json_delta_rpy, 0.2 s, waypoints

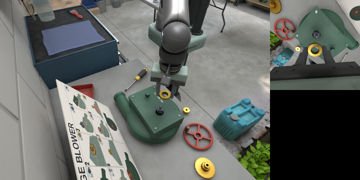R 428 484 195, 0 0 -100, 73 -68 0, 41. Camera 704 757 629, -32 -59 -74, -87 50 -2

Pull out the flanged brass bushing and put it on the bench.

{"arm": {"position": {"x": -41.2, "y": -26.7, "z": -15.0}, "rotation": {"roll": 0.0, "pitch": 0.0, "yaw": -5.5}, "grip": 0.28}}
